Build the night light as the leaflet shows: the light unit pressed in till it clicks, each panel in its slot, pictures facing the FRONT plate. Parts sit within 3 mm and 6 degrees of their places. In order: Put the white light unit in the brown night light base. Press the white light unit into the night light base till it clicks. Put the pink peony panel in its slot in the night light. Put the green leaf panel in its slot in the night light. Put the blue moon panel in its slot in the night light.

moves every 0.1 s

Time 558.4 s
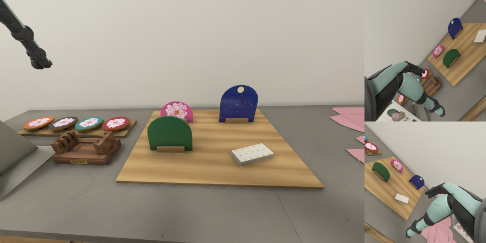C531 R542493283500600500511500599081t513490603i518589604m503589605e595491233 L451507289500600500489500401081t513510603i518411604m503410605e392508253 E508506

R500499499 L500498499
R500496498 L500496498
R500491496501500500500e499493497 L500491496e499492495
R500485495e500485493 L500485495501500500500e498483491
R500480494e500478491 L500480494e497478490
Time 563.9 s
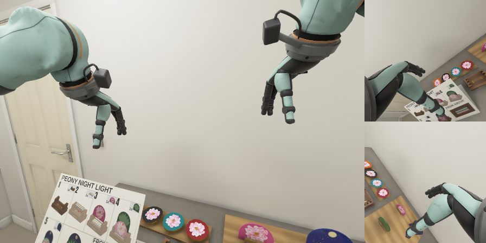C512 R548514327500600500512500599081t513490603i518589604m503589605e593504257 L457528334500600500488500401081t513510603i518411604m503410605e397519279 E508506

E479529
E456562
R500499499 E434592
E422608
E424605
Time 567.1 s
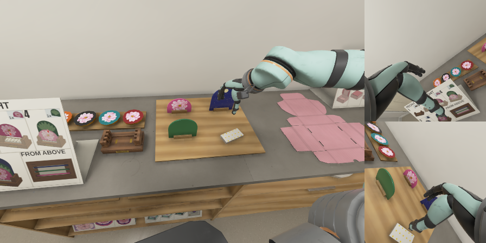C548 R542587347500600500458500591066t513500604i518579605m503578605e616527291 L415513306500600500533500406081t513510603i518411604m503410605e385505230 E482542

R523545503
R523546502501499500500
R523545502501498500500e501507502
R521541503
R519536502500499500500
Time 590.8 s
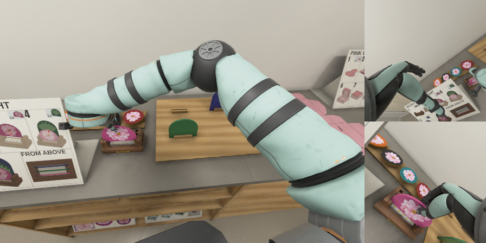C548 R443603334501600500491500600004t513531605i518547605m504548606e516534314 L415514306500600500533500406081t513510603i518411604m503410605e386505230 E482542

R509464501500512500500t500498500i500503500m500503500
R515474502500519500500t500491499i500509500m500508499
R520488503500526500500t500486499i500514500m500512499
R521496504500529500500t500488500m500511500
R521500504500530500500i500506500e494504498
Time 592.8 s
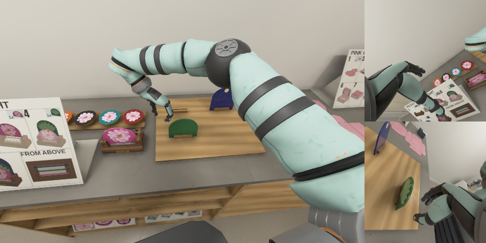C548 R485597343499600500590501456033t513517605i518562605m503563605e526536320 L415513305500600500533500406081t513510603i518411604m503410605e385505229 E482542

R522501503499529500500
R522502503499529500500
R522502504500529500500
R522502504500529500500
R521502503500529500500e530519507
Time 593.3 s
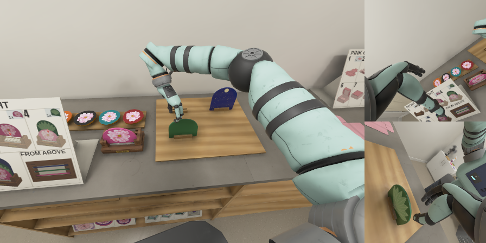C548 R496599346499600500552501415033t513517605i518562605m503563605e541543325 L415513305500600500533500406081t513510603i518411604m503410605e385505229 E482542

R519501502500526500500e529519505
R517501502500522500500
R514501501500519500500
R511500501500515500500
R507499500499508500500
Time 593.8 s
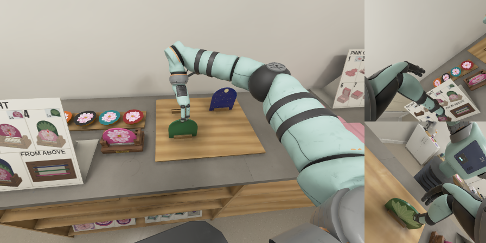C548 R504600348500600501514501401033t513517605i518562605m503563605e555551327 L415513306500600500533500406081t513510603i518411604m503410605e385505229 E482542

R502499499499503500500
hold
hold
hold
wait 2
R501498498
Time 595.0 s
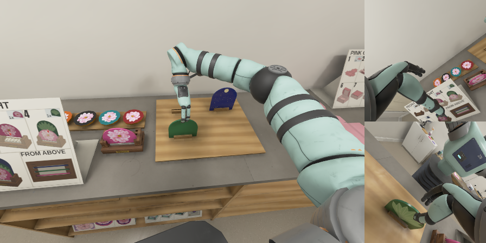C548 R504602348500600500511500401029t513519605i518560606m503560605e556552327 L415513306500600500533500406081t513510603i518411604m503410605e385505229 E482542

R501514498i500496500m500495500
R501515499t500504499m500499499
R501513499t500508498i499495499m500498499
R500509499t499500500i500499500m500499500
R500504499t500498500
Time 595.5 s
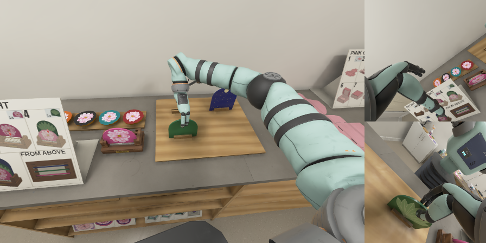C548 R504609348500600500512500401018t513525604i518556605m503557605e555556327 L415513306500600500533500406081t513510603i518411604m503410605e385505229 E482542

Rt500496501
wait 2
Rt500508500i500495500m500495501
hold
Rt501509499
Rt501509499i500494500m500494500
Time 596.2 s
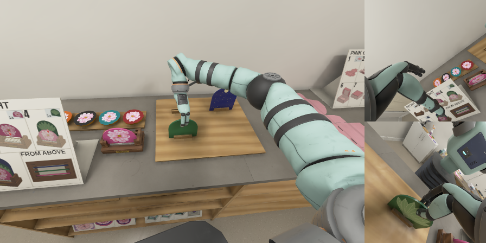C548 R504609348500600500512500401010t513530604i518552605m503552606e555557327 L415513306500600500533500406081t513510603i518411604m503410605e385505229 E482542

Ri500494499m500494499
Ri500493498
Rt500504499i499491497m500495498
Rt500507498m501493498
Rt500510497i499492497m501493498
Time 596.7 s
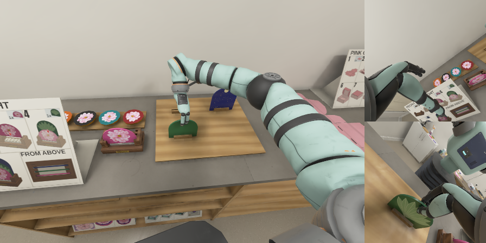C548 R504609348500600500512500401001t513533605i518546605m503547606e555557327 L415513306500600500533500406081t513510603i518411604m503410605e385505229 E482542

Rt500511496i499491496m501493497
R501499498t500513495m500493496
Rt500514494i500491496
R501497499
R501488499
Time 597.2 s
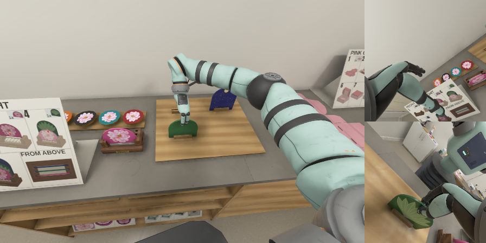C548 R504609348500600500512500401000t513532604i518545604m503545605e555557327 L415513306500600500533500406081t513510603i518411604m503410605e385505229 E482542

R500478498500499500500
R495469497500492500500
R490465497500485500500
R485470497500478500500
R481479496500473500500
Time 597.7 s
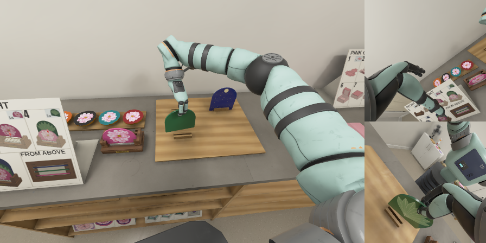C548 R500594347500600500533500405000t513532604i519545604m503545605e548543326 L415513306500600500533500406081t513510603i518411604m503410605e385505229 E482542

R480485496500472500500
R481487496499471501500
R481487496499471501500
R481488496500471500500
R481488495501471500500
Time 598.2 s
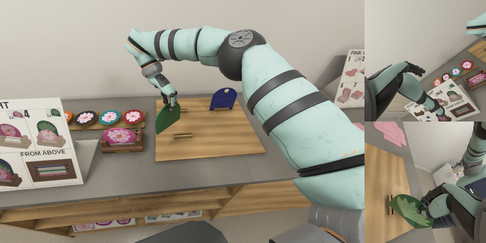C548 R489588345500600498577499437000t513532604i519545604m503545605e528531319 L415513305500600500533500406081t513510603i518411604m503410605e385505229 E482542

R481488495500471501500
R481489496500471501500
R481489496500471500500
R482489496500471500500
R482489496500471501500
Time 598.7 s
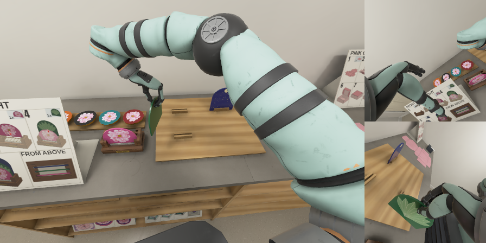C548 R478582344501600497599499488000t513532604i519545604m503545605e516525311 L415513306500600500533500406081t513510603i518411604m503410605e386505229 E482542

R481488496500471501500
R481488496500472500500
R482489496500472500500
R481489496500471500500
R481488497500471501500
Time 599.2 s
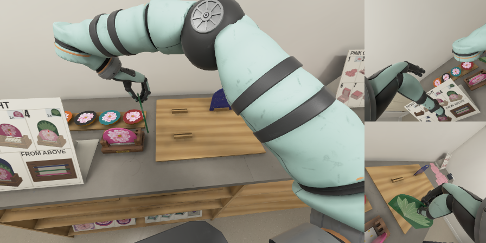C548 R466577342503600497591499542000t513532604i519545604m503545605e512519306 L415513306500600500533500406081t513510603i518411604m503410605e386505230 E482542

R481488497499471501500
R482489496499472500500
R482489496500472500500
R482490496500471500500e504498502
R481491496500471500500
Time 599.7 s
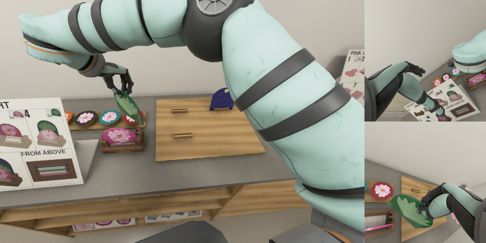C548 R455571340505600498554499584000t513532604i519545604m503545605e513515304 L415513306500600500533500406081t513510603i518411604m503410605e386505230 E482542

R481496496500472501500
R482501497500472501500
R482512497500471500500
R482524496500472500500
R487535497499479501500
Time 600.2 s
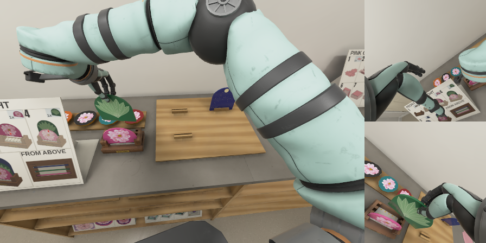C548 R444576339507600501502499600000t513532604i519545604m503545605e515518308 L415513306500600500533500406081t513510603i518411604m503410605e386505230 E482542

R493540498499487501500
R497533499500494501500
R500522499
R502510499
R502502498500500500500
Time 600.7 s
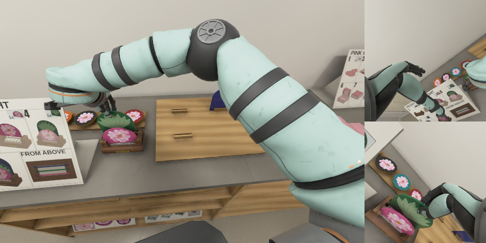C548 R441592338506600501490500599000t513532604i519545604m503545605e514527311 L415513306500600500533500406081t513510603i518411604m503410605e386505229 E482542

hold
hold
hold
hold
R502498500
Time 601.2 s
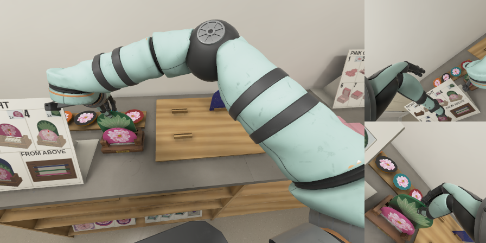C548 R441592338506600501490500599000t513532604i519545604m503545605e514527311 L415513306500600500533500406081t513510603i518411604m503410605e386505230 E482542

hold
R502498500
hold
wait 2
R501500499
R500502498
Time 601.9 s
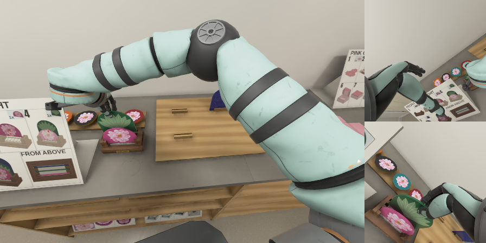C548 R441592338506600501490500599000t513532604i519545604m503545605e514527311 L415513306500600500533500406081t513510603i518411604m503410605e386505230 E482542

R500502498500499499500
R500502499
R501503499
R502504499
R501504499
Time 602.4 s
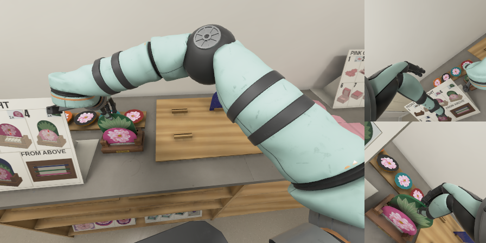C548 R441595338507600501489500599000t513532604i519545604m503545605e513529311 L415513306500600500533500406081t513510603i518411604m503410605e386505230 E482542

R500503499
R501502499500500501500
R502502499
R503502500500500502500
R504503500499500502500
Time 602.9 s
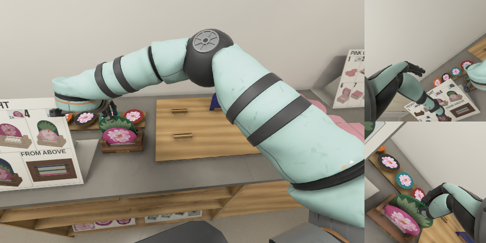C548 R441597338505600501489500599000t513532604i519545604m503545605e513530311 L415513306500600500533500406081t513510603i518411604m503410605e386505230 E482542

R504503499499500502500
R504503499500500502500e504508505
R503504499500500502500e505509505
R503504499500500502500e503505503
R503504500
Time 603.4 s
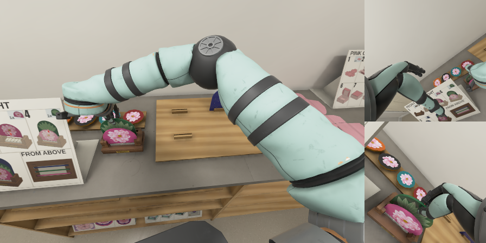C548 R442600338502600500489500599000t513532604i519545604m503545605e516533314 L415514306500600500533500406081t513510603i518411604m503410605e385505230 E482542

R502503500500500501500
R502502499
hold
hold
Rt499504499i499497499m500501500
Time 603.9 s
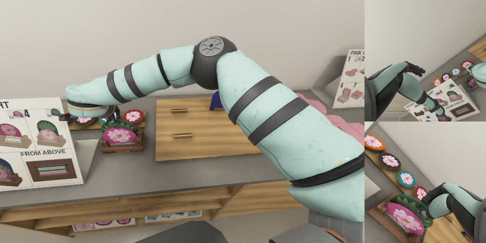C548 R442602338501600500489500599000t513532604i519545604m503545605e516534314 L415513306500600500533500406081t513510603i518411604m503410605e386505230 E482542

R501495499t500501500i500499500m500501500
R501487499t500499500i500501500
R504480501
R517477507t500499500i500502500m500501500
R531478513t500498500i500502500m500502500
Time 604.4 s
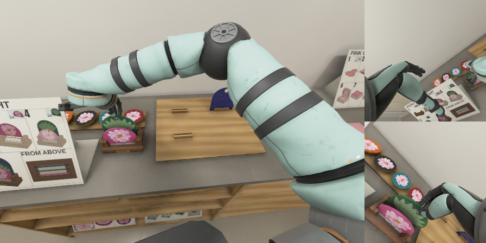C548 R447594341501600500489500599005t513530605i519547605m503547605e520529315 L415513306500600500533500406081t513510603i518411604m503410605e386505230 E482542

R541485518t500495500i500505500m500506500
R547493521t500490500i500511501m500511500
R548497522t500488500i500514501m500513500
R548498522500500500500m500510500e545500510
R547499522i499505500e544504508
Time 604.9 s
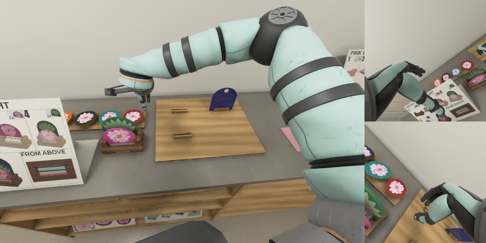C548 R471591353500600500489500599031t512518605i519561606m503561605e543524322 L415514306500600500533500406081t513510603i518411604m503410605e385505229 E482542

R547500521e541502504
R547500521e541502501
R548500522
R548500522
R548500521500500500500
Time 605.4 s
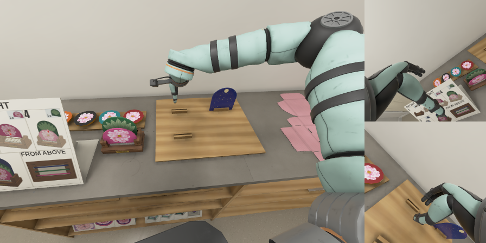C548 R497592366500600500488500599033t512516605i518562605m503562605e567525322 L415514306500600500533500406081t513510603i518411604m503410605e385505229 E482542

R547500521
R547500522
R547500522
R546499521
R546499521
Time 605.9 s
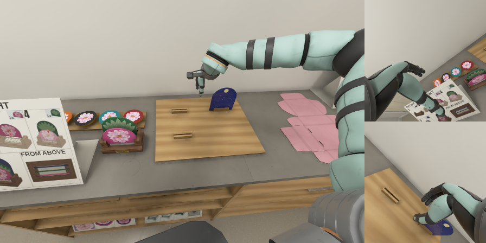C548 R522593379500600500488500599033t512516605i518562605m503562605e585528317 L415514306500600500533500406081t513510603i518411604m503410605e385505229 E482542

R547500521500499500500
R547500521
R546500521
R543499520
R539499518
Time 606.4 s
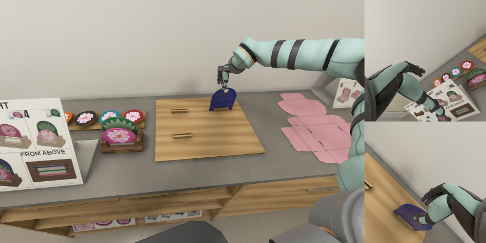C548 R547594391500600499487501599033t512516605i518562605m503562605e596531312 L415513306500600500533500406081t513510603i518411604m503410605e385505229 E482542

R530499513
R519499508
R509498503
hold
hold
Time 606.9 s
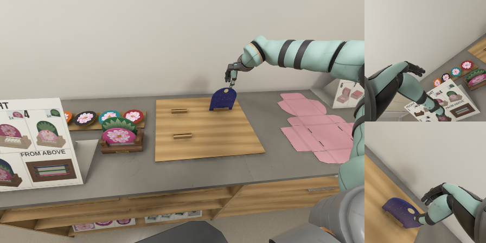C548 R554594395500600500487500599033t512516605i518562605m503562605e598532311 L415514306500600500533500406081t513510603i518411604m503410605e385505229 E482542

hold
hold
hold
R499499498
R498499498
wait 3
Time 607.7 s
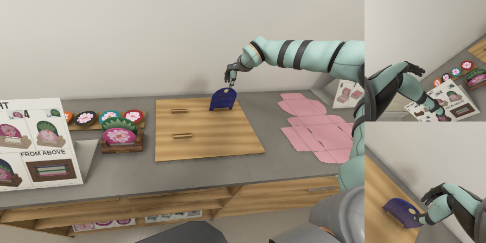C548 R554594395500600500487500599033t512516605i518562605m503562605e598532311 L415514306500600500533500406081t513510603i518411604m503410605e385505229 E482542

R497489497t500506500i500495500m500495500
R492481495
R477483488i500495500m500495500
R461488480500500501500t501506498i500497499m500499499
R453492476t500501500i500499500m500499500
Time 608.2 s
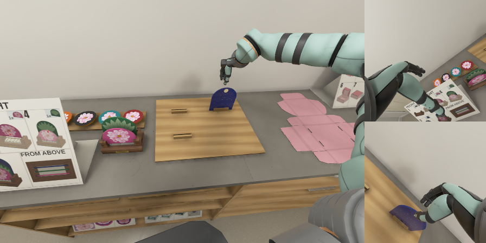C548 R544588390499600500487500599021t513523605i518556605m503557605e596529311 L415513306500600500533500406081t513510603i518411604m503410605e385505230 E482542

R451496476499500501500e480491510
R452499476
R452500476499501501500t500499500
R452500476
R453500475499500501500
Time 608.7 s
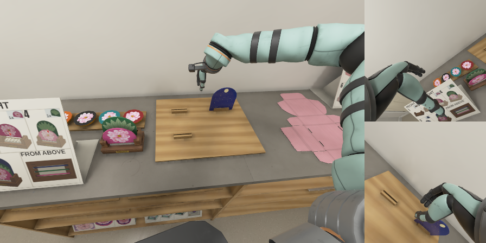C548 R518588376498600499489501599021t513523605i518556605m503557605e584525317 L415513306500600500533500406081t513510603i518411604m503410605e385505229 E482542

R452500475
R452500476499500501500
R452500476499500501500
R453500476499500501500
R453501476499500501500
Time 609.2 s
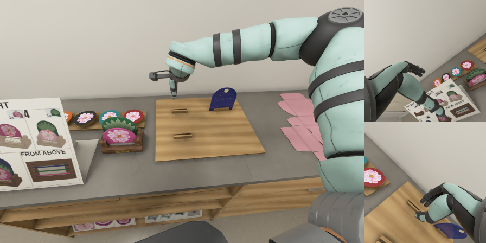C548 R491589363497600497489503599021t513522604i518556605m503557605e565524322 L415513306500600500533500406081t513510603i518411604m503410605e385505229 E482542

R453500476499500501500
R453500476499500501500
R453500476499500502500
R453500476
R454500476
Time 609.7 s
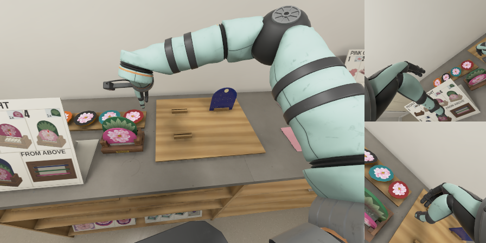C548 R464589350495600495489504599021t513522604i518556605m503557605e542524321 L415513306500600500533500406081t513510603i518411604m503410605e385505229 E482542

R457500477500500501500
R461500479
R471500484500500501500
R481500489
R492499495500500501500
